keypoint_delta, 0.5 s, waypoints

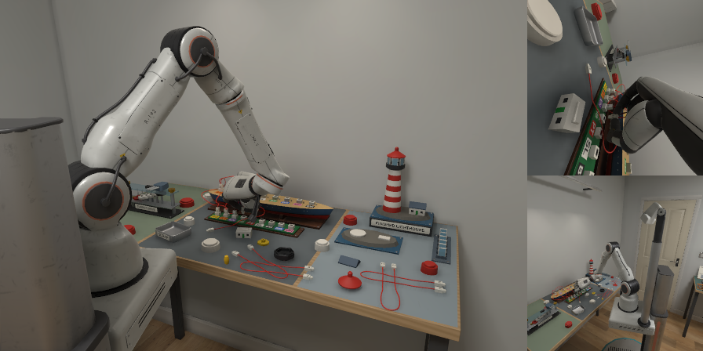R -77 487 1205, 14 74 66, -88 -21 42, 0, tips 23 53 154, 26 80 157, 9 64 88, -14 62 79, -31 60 71. Base. Camera 534, -1 29 96, 100 2 0

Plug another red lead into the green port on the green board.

R488440490509495503501493507t502512495i502489494m500500500r500500500l501500500 B500500500
